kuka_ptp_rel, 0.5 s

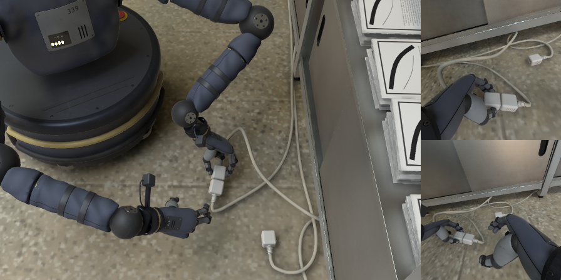R joints 64 10 -82 55 117 -46 -7, 557 109 157, -52 48 -71, 72 69 -7, 62, tips 15 8 125, 24 85 126, 6 85 125, -10 41 65, -21 40 58. L joints 61 50 -105 115 -155 84 -14, 456 250 66, 31 -24 -92, -27 -95 16, 31, tips 9 -29 123, 24 -73 126, 7 -77 126, -10 -43 56, -22 -42 51. Torso joints 8. Camera 1080 -137 1273, -50 29 -82, 48 88 2

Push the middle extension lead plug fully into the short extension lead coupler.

R: PTP_REL {A1 0.37, A2 0.42, A3 0.30, A4 0.22, A5 0.02, A6 -0.56, A7 0.17}
R: GRIP(62.7)
R: SET_little({little_x 0.5, little_y -1.4, little_z 2.2})
L: PTP_REL {A1 -4.15, A2 1.10, A3 1.93, A4 -2.15, A5 -3.25, A6 5.51, A7 13.74}
L: GRIP(16.1)
